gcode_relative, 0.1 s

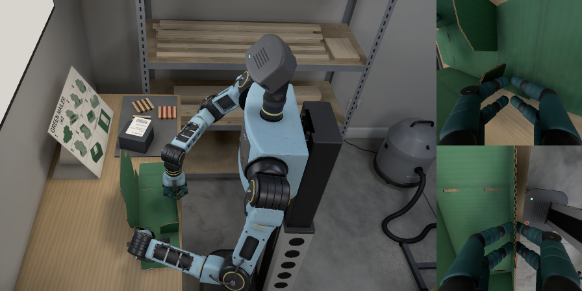R 344 -90 48, 0 0 -100, -99 -12 0, 0, tips 19 0 127, 19 12 128, -19 13 128, -19 1 127. L 443 110 26, 8 -56 -82, -11 81 -57, 2, tips 19 10 129, 19 -8 128, -19 -8 128, -19 10 128. Base. Camera 270 917 1324, -6 -71 -70, -100 2 6

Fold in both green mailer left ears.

T2 G91 G1 X1.3 Y-14.3 Z0.0 A0.0 B0.0 C0.0 S0.0
T2 M100 (thumb) 0.0 -11.1 -10.2
T2 M100 (index) 0.0 12.9 -16.0
T2 M100 (middle) 0.0 14.0 -16.2
T2 M100 (ring) 0.0 -14.2 -16.2
